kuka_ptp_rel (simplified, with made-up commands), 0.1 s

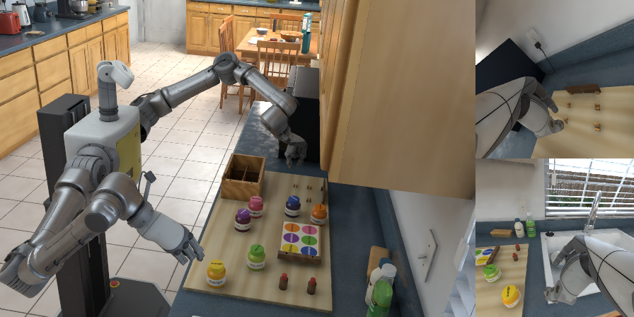R joints 3 77 43 97 -96 90 -141, 487 -540 223, 24 44 -86, 88 -47 0, 31, tips 13 18 134, 17 83 135, 7 47 81, -11 43 72. L joints 117 46 -110 79 -94 77 -87, 716 163 137, 1 5 -100, -77 -63 -4, 8, tips 16 -33 135, 17 -68 136, 7 -47 80, -11 -43 71. Torso joints 645. Base. Camera 706 -1369 907, -12 89 -45, 98 16 6

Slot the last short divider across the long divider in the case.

R: GRIP(31.2)
L: PTP_REL {A1 -0.88, A2 -0.20, A3 0.10, A4 -2.28, A5 0.62, A6 -3.27, A7 -5.21}
L: GRIP(8.1)
